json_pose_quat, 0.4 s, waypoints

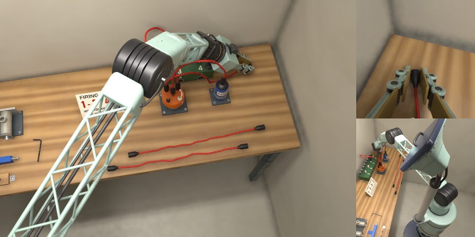R 1153 235 29, 62 -26 -74, -39 -92 -1, 25. Base. Camera 405 -205 1438, 24 29 -93, 77 -64 0
{"arm": {"position": [1.153, 0.235, 0.029], "rotation": [0.068, 0.914, -0.187, 0.354], "gripper": 0.025}, "base": [0.000, 0.000, 0.000]}

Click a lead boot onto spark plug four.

{"arm": {"gripper": 0.000}}
